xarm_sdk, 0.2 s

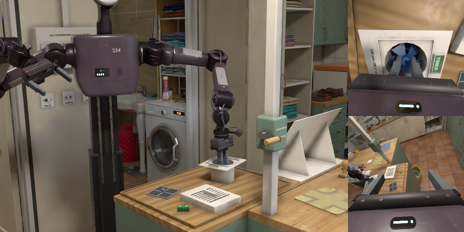R 441 -248 472, 66 58 -48, 50 -81 -30, 110. L 386 433 78, 7 2 -100, 50 -86 2, 22. Base. Camera 1983 -324 648, -93 31 -20, 32 95 -2
right.set_servo_cartesian([441.3, -248.0, 472.0, -148.1, -55.7, 4.3])
right.set_gripper_position(850)
left.set_servo_cartesian([386.2, 433.5, 77.7, 179.0, -4.3, 30.3])
left.set_gripper_position(173)
base.move(0.0, 0.0, 0.0)

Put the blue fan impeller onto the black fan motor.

right.set_servo_cartesian([441.3, -248.2, 472.1, -148.1, -55.7, 4.3])
left.set_servo_cartesian([386.2, 433.7, 72.0, 179.0, -4.3, 30.3])
left.set_gripper_position(0)
base.move(0.2, 0.0, 0.0)
